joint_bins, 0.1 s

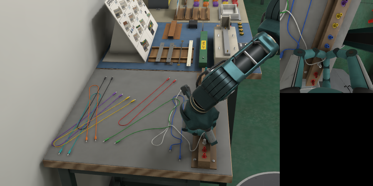R joints -45 22 51 -36 -72 -125, 374 196 30, -23 -33 -91, -97 13 20, 1, tips 0 -10 135, 7 4 135, -8 5 135. Torso joints 833. Base. Camera 411 978 677, 16 -83 -54, -99 -16 -6

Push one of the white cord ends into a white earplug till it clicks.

128 124 137 129 124 125 0 128 132 126 124 126 124 132 126 125 128 128 128 128
